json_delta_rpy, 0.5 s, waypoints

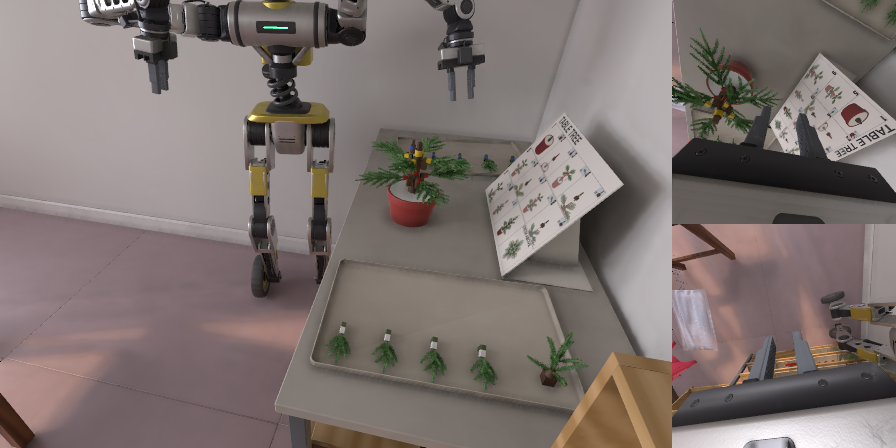R 396 -251 1111, -2 -16 -99, -99 12 0, 25. L 299 531 1083, 30 15 -94, -10 99 13, 36. Base. Camera 1374 242 1376, -83 -4 -56, -5 100 1

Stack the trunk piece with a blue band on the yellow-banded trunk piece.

{"right": {"position": {"x": 0.1, "y": -0.1, "z": 0.0}, "rotation": {"roll": 0.1, "pitch": 0.1, "yaw": 0.0}}, "left": {"position": {"x": -42.8, "y": 18.0, "z": -33.0}, "rotation": {"roll": -15.7, "pitch": -6.4, "yaw": 40.0}}, "base": {"forward": 0.0, "left": -0.1, "turn_left": 0.0}}
